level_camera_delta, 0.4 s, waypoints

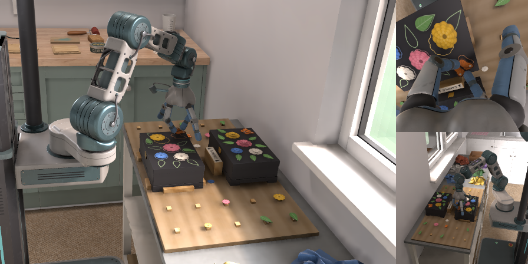R -19 706 1573, 0 100 0, 76 0 65, 19, tips 0 -19 156, 109 0 150, 0 19 156, -110 0 149. Base. Camera 837, 3 42 91, 100 -7 0

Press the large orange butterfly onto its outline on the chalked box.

R499515501500500500499t500500499i499500500m500499499r500500500 B500500500
